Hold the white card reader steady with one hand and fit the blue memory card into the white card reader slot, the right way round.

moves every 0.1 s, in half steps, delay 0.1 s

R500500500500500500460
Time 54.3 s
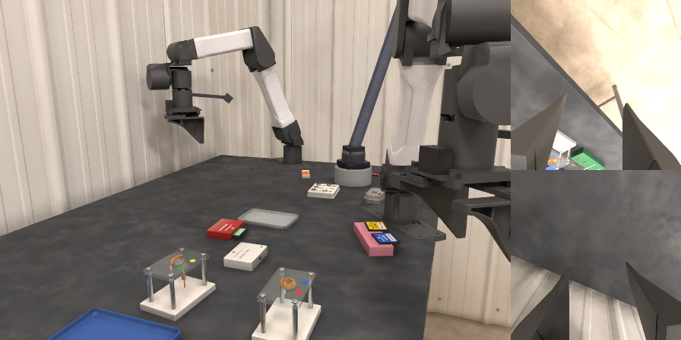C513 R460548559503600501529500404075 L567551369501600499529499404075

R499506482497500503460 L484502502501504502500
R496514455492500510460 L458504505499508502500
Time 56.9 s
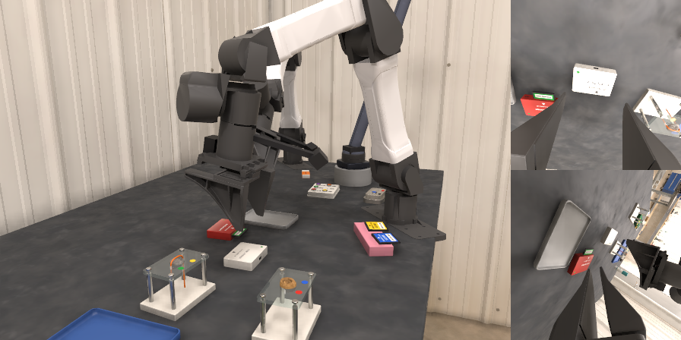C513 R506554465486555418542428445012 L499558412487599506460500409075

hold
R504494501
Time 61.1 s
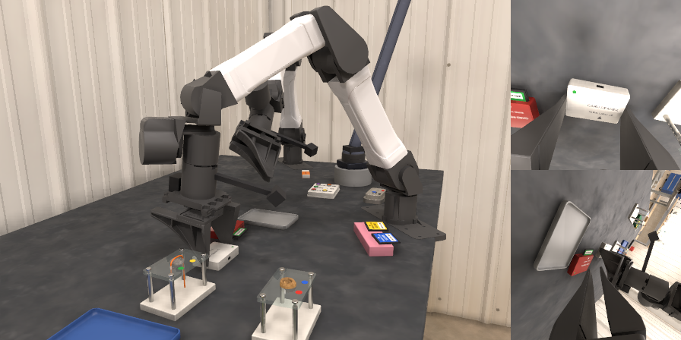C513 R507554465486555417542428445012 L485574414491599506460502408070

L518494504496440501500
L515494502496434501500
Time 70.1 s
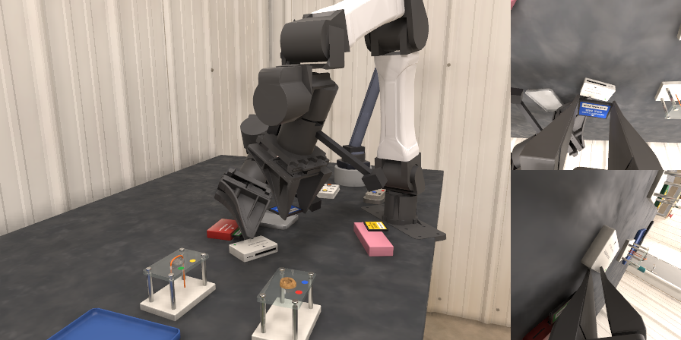C513 R497572427466554423526427437012 L514554409476591534424504435042

hold
hold
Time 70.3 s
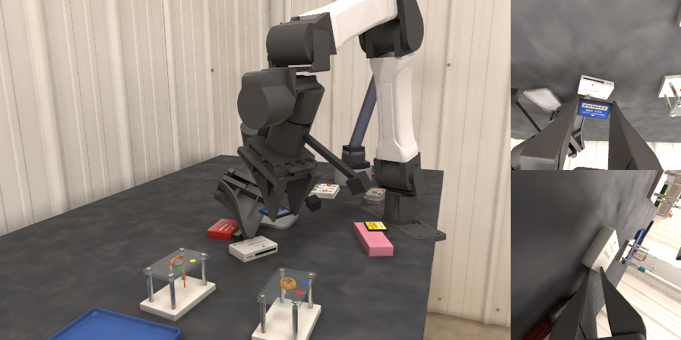C513 R497572427466554423526427437012 L511555409478591535421505439042

hold
L499522496497504497500
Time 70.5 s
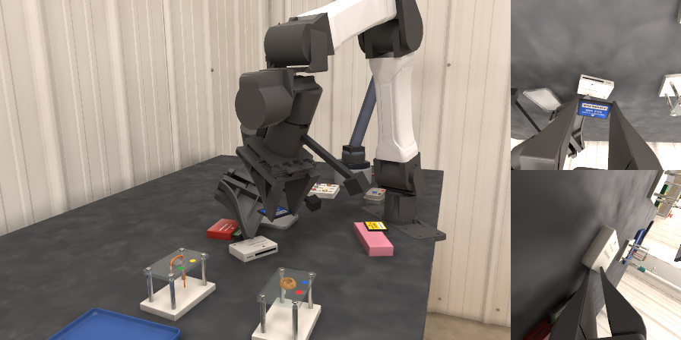C513 R497572427466554423526427437012 L511555409478591535421505439042

L503548495494506491500
L510574497491508488500
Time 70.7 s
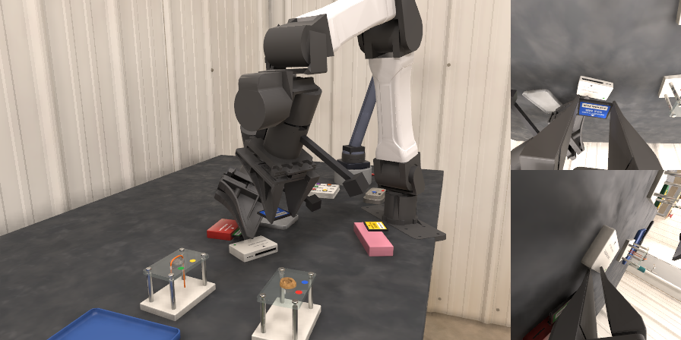C513 R497572427466554423526427437012 L511556408479592534421504439042

L516586500490510486500
L514578505493506489500
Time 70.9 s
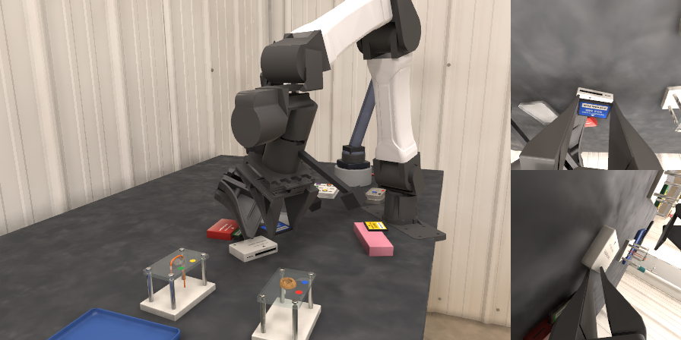C513 R497572427466554423526427437012 L512563408483593531419505441042

L506562509496504493500
L500542515
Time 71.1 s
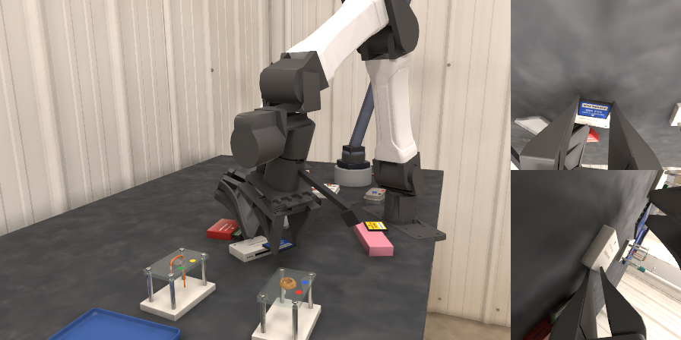C513 R497572427466554423526427437012 L513570408486595529418506442042

L494530518501500498500
L498520515
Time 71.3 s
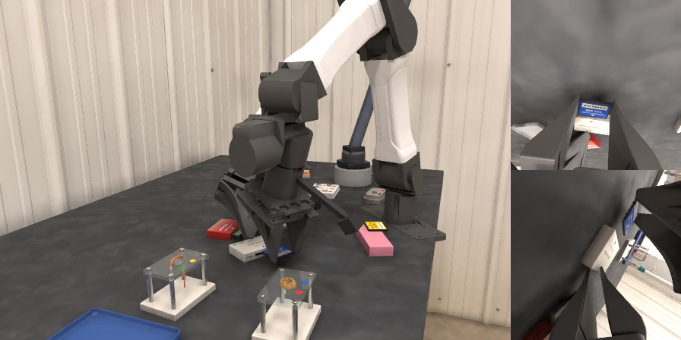C513 R497572427466554423526427437012 L512572409486595529418505443042

L501514510
hold
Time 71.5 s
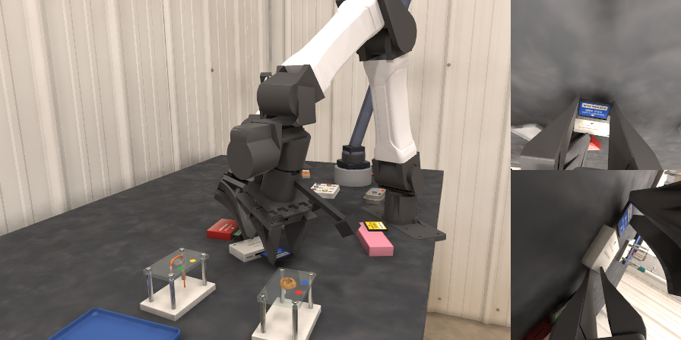C513 R497572427466554423526427437012 L512573410486595529418506443042

hold
R519624557540496494500 L497506503501500498500
R520624559 L494502500499500496500
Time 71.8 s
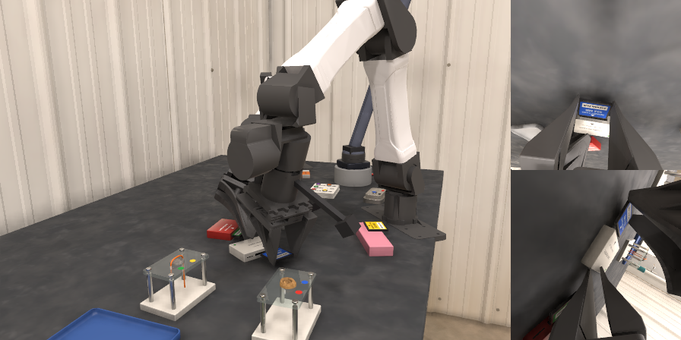C513 R497572427466554423526427437012 L512574410486595529418506443042

R520622559 L489502497
L486502495498500501500
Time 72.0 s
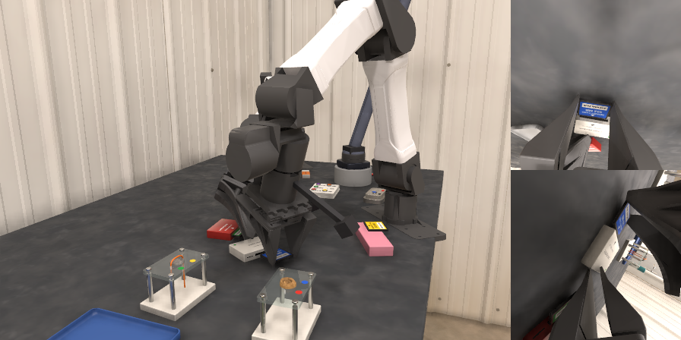C513 R497572427466554423527427437012 L512574410488595529418507443042

R520622559 L488504501501500502500
L492504508
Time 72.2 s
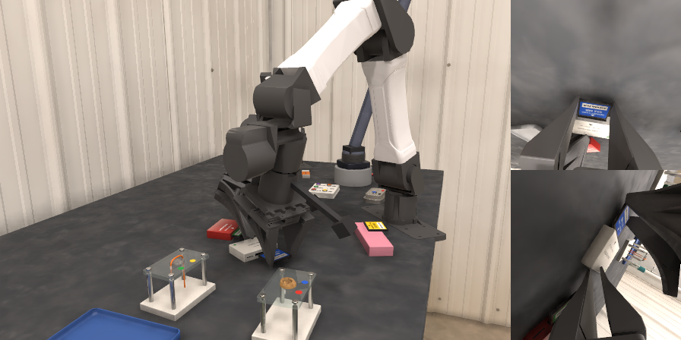C513 R497571427466554423527427437012 L511574410488595529418506443042

R519624557 L491502513501498502500
L489498513501498504500
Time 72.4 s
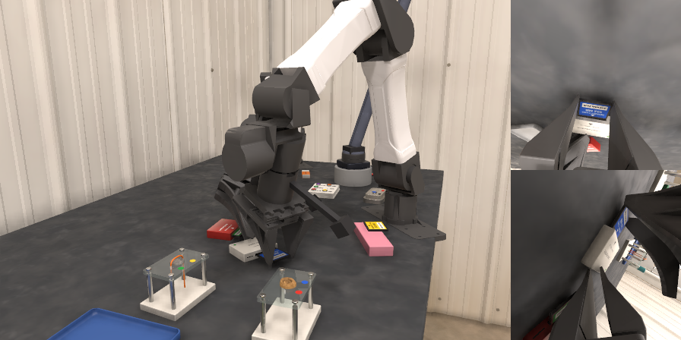C513 R497572427466554423527427437012 L510574411487595529418506443042

R519624557 L493502514503500503500
L496508516504500501500
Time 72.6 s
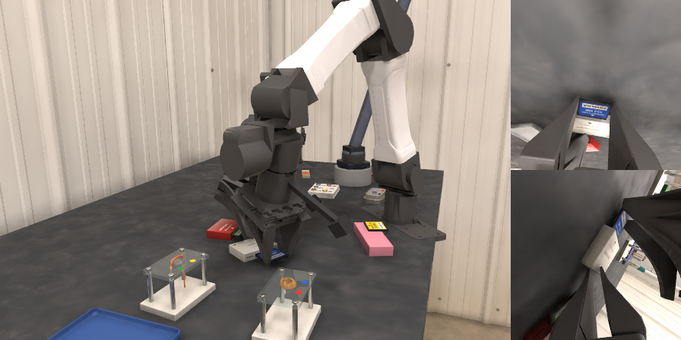C513 R497572427466554423527427437012 L510574411487595529418506443042

L497510513
R519622557 L497512513
hold
R519624557 L498512515
R521624556 L498508517
L498504517503502503500
L501502520
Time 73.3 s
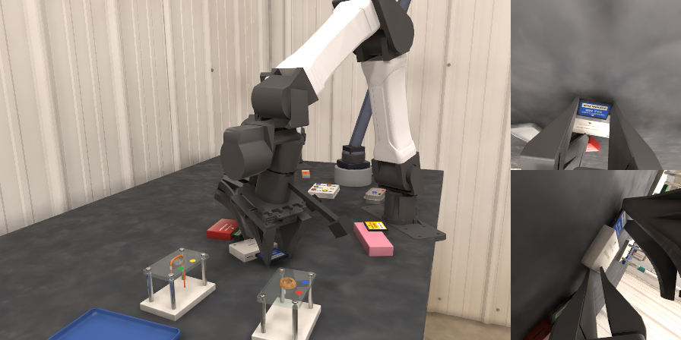C513 R497572427466554423526427437012 L510574411487595528418506442042

L502502522504506501500
L496502518
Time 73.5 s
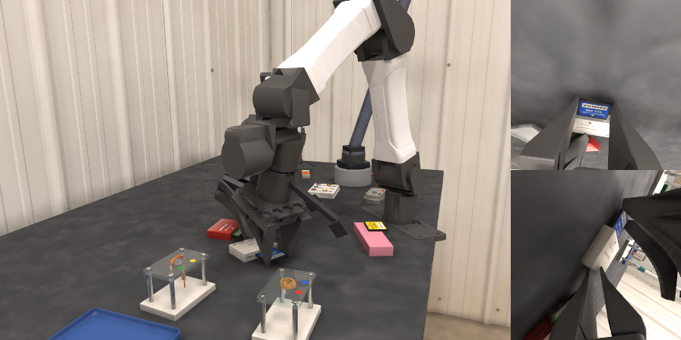C513 R497572427466554423526427437012 L510574411486595528418505443042

R519624557 L493504512504506499500
L490504511504506499500
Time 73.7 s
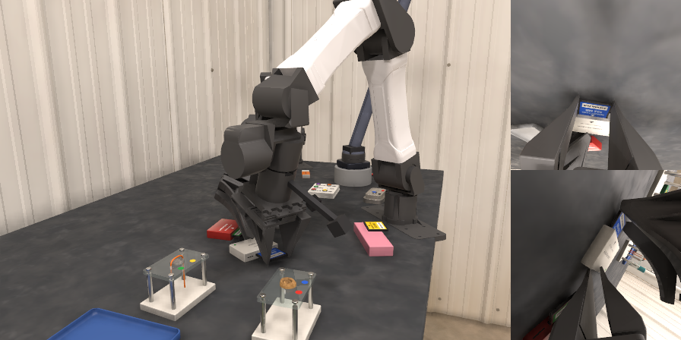C513 R497572427466554423527427437012 L510574412486595528417505444042

R519622557 L489504511
L490504509504504501500
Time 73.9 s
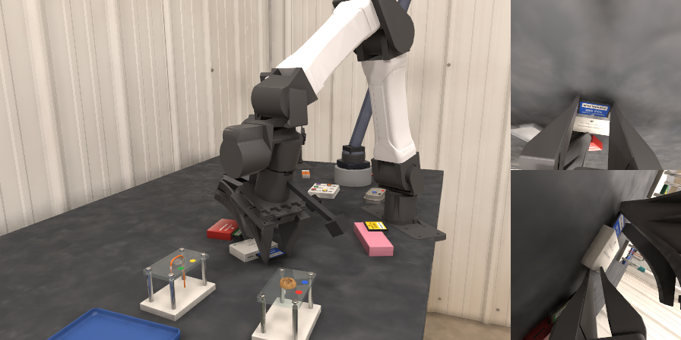C513 R497572427466554423527427437012 L509574413487595529417505445042

hold
hold
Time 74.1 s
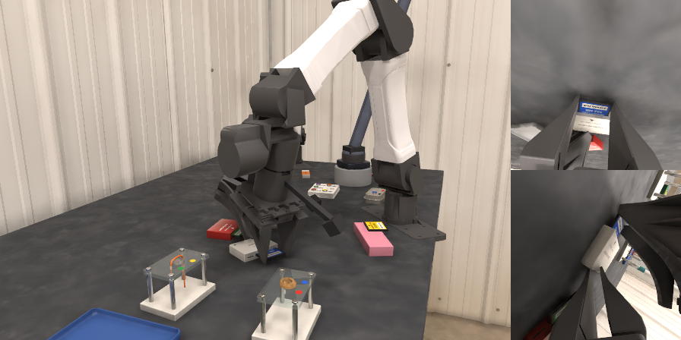C513 R497572427466554423527427437012 L509574413487595529416505446042

hold
R524630560541496491500 L492504508504502499500
R529636563543494491500 L491502513
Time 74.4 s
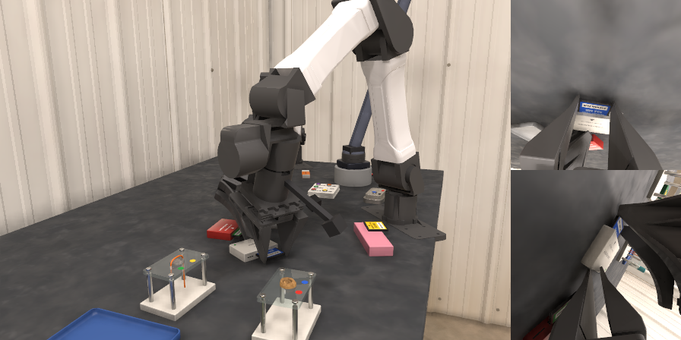C513 R497572427466554423527427437012 L509574413487595529416505446042

R536644565545492490500 L485500523507502502500
R547654566546490488500 L480500532510502508500
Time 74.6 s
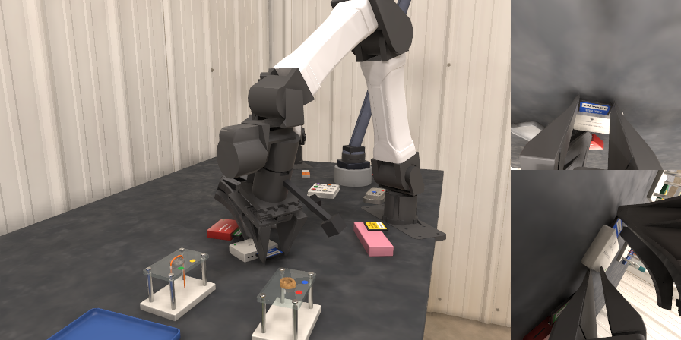C513 R497572427467554423526427437012 L508574414487595529416505446042

R562666570550486485500 L470498550518502512500
R580678576553480482500 L460494567524504514500
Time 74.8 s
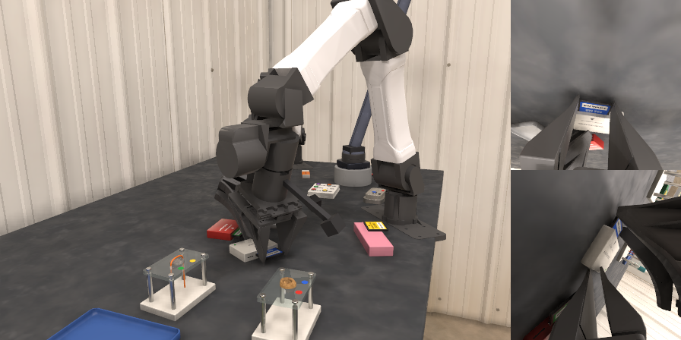C513 R498572427467554423526427437012 L508574414487595529416505446042

R599692583557476481500 L449488582530506519500
R617706589560470476500 L441482597538508525500
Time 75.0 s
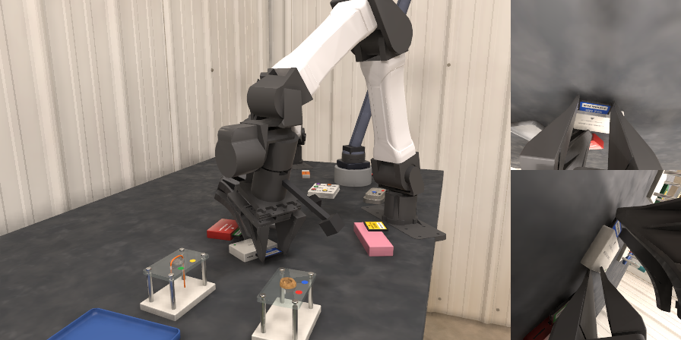C513 R498572427467555423526427437012 L507574415487595530416505446042

R637720596565466472500 L434480611545510527500
R656734603568460469500 L428480627552510532500
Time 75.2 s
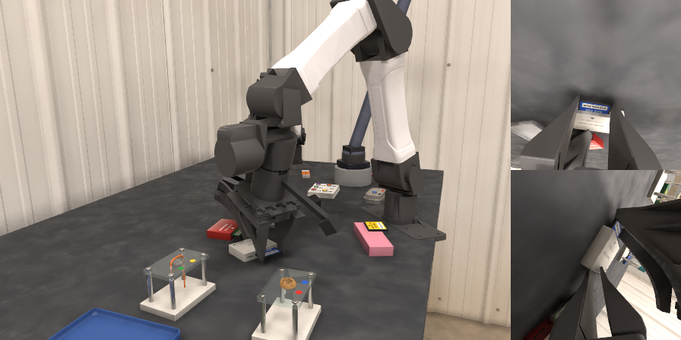C513 R498572427467555423526427437012 L507574415487594530416505446042

R675750611572456466500 L423476639559510534500
R688762615575452463500 L420472650564512537500
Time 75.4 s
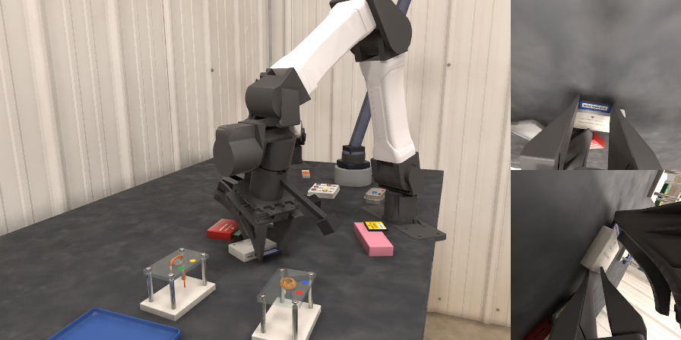C513 R499572427468555423527427437013 L506574416486594531416505446042

R691764617 L421470647564512539500
R686760614 L424472642564510537500
R656742603570460469500 L437478620551510530500
R621718590562470475500 L452484592539506523500
R588692580555478481500 L466490565527504516500
